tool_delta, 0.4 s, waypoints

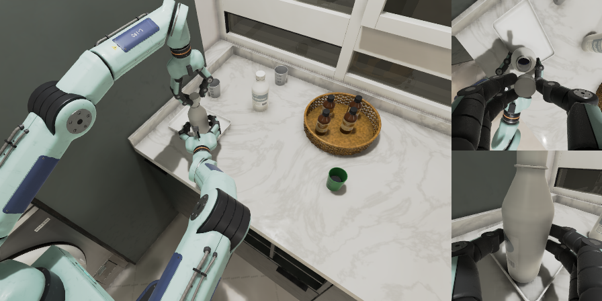R -183 831 716, -14 27 95, 99 -1 15, 66, tips 0 -46 176, 15 43 178, -15 42 178. L -170 661 699, 2 100 3, 90 -3 43, 28, tips 0 26 176, 15 -25 178, -15 -25 178. Camera 934, -8 82 57, 100 10 0

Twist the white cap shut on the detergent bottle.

R500500500500500500485t500524495i500480496m500481496 L521499510500500493486t500492498i500507498m500507498
